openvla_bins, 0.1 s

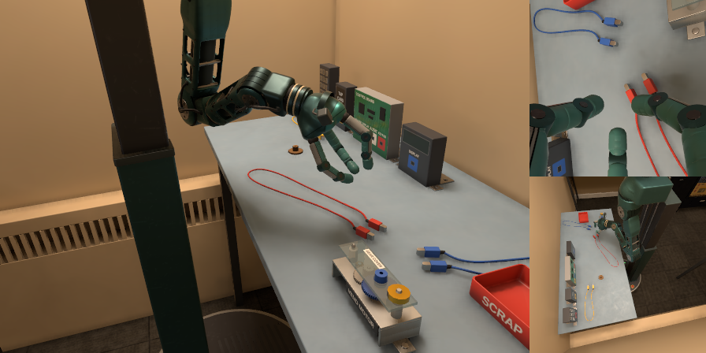R 172 -15 737, 59 80 10, -68 42 60, 32, tips 0 -24 153, 21 12 152, -21 12 153. Base. Camera 461, -6 -89 -44

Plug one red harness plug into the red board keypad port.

128 135 131 128 128 128 55 128 128 128 128 128 128 128 128 128 128 128 128
